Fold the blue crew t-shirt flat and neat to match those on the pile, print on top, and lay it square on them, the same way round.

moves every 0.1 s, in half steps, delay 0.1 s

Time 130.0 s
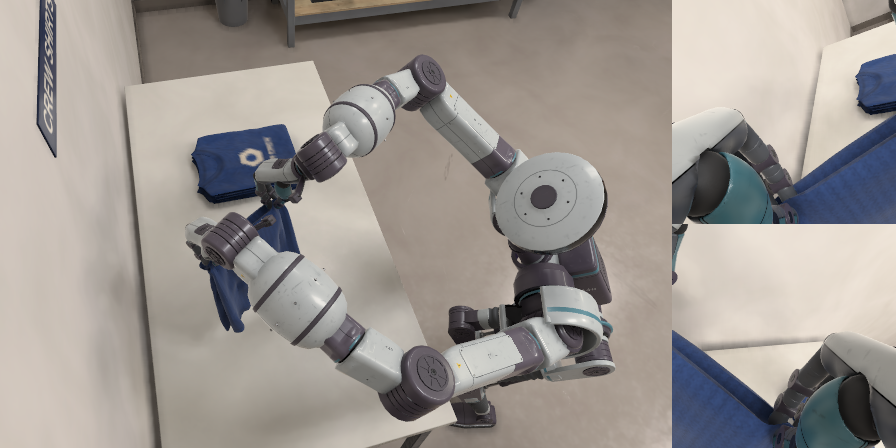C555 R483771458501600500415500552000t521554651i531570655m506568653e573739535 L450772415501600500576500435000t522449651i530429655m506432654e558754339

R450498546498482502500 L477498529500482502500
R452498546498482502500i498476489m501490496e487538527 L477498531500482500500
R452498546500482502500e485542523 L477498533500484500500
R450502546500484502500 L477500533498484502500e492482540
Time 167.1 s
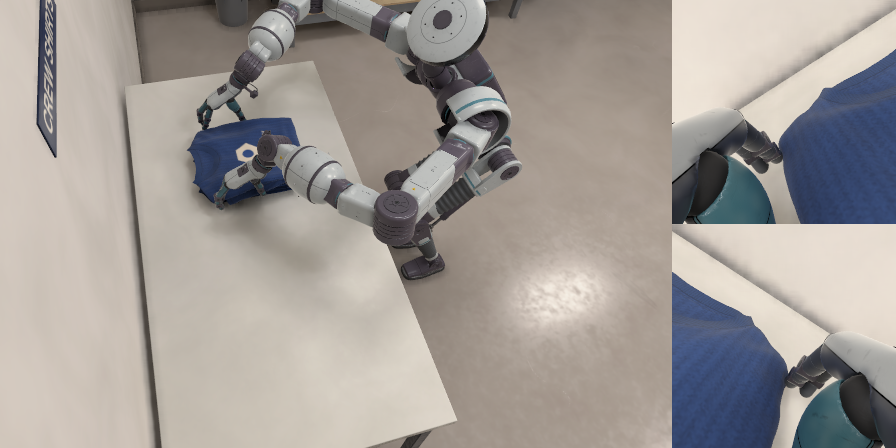C555 R424861614500600500403500477119t522486652i530629654m506630655e502796724 L448862528500600500594500534119t521513652i530370654m506370655e563793464

R505498482 L493498518e486494511
R507496482 L495496516e486494511
R505494482e493492488 L497494516e488492511
R505494484 L495492516
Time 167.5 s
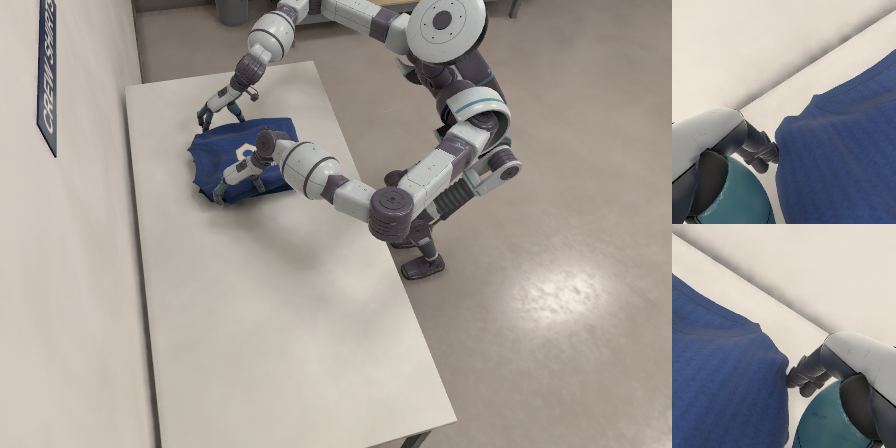C555 R425861610500600500402500478119t521486652i530629654m506630655e500796721 L447862532500600500594500534119t521513652i530370654m506370655e560792466

R503490484 L495492516
R505494486 L495496516
R505494484 L495494518t501501500
R505494484 L495494520t502501500
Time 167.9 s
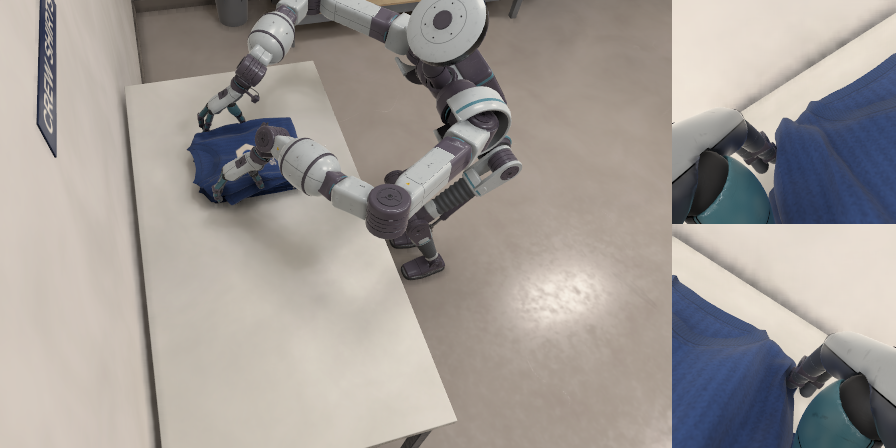C555 R425859607500600500402500478119t521486652i529629654m506630655e499794718 L446860535500600499594500535119t520513652i528370653m506370655e558792467

R505494482 L495494520i503501500
Ri502501500 L497498514t504500500
Rt502501501 Li502501500
Rt502501500 Lt503500500
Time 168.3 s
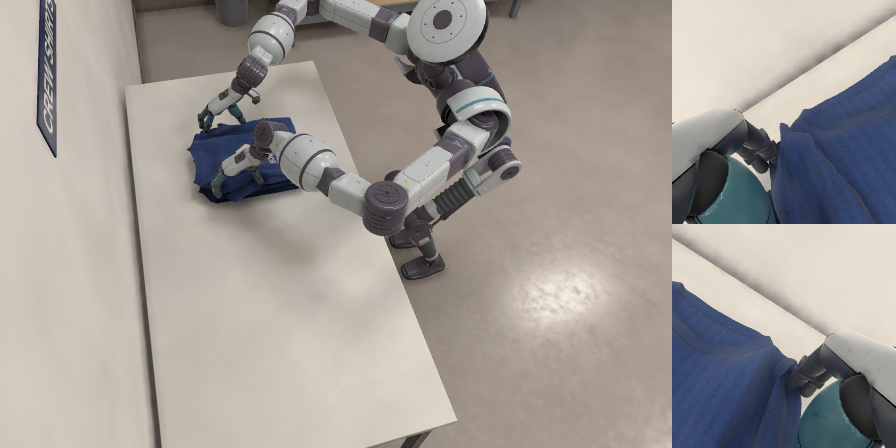C555 R426858604500600500402500478119t520486652i530630654m506630655e498794716 L446859538500600499594500534119t521514652i530371653m506370655e556791469

Rt502501500i501501500
Lt502499500i501500500
hold
Rt502500501 Li500499500
